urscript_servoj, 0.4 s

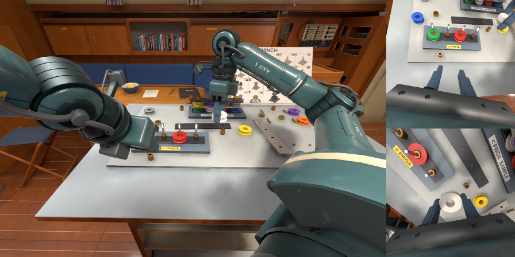R joints 84 75 -59 102 -86 116 1, 395 -419 120, -1 0 -100, 45 -90 0, 48. L joints 149 -5 -123 105 -53 24 37, 384 -155 137, 35 -47 -81, -81 -59 0, 38. Torso joints 253. Base. Head -40 33. Camera 97 -57 371, 64 -54 -55, -64 -77 0
servoj([1.4686, 1.3128, -1.0271, 1.7797, -1.5014, 2.0192, 0.0133]) # right
rq_move(144) # right
servoj([2.6060, -0.0887, -2.1428, 1.8370, -0.9231, 0.4141, 0.6450]) # left
rq_move(168) # left
set_torso([0.253])
set_base([0.000, 0.000, 0.0000])
set_head([-0.6979, 0.5835])

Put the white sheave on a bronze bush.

servoj([1.6977, 1.0384, -1.2849, 1.6443, -1.4683, 1.9615, 0.3544]) # right
rq_move(167) # right
servoj([2.6067, -0.0853, -2.1395, 1.8362, -0.9211, 0.4194, 0.6421]) # left
set_torso([0.252])
set_base([0.000, 0.000, 0.0001])
